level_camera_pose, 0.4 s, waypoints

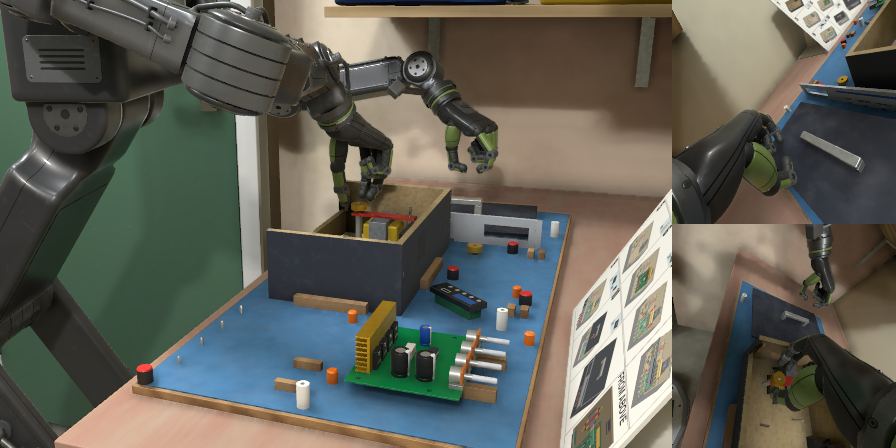R 29 287 1113, 0 100 0, 71 0 71, 34, tips 14 22 125, 23 71 126, 6 71 125, -10 40 66, -21 39 59. L 245 304 1307, 11 98 -13, -67 17 72, 11, tips 18 -28 106, 18 -66 108, 6 -43 74, -10 -40 66, -22 -39 60. Base. Camera 390, 0 29 96, 100 1 0
R507572528500600500571500571034t500500500i500500500m500500500r500500500l500500500 L561576577511598487433517572011t500500500i500500500m500500500r500500500l500500500 B500500500

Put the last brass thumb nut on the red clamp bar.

R521561526500600500562500579034t500501500 Li500501500
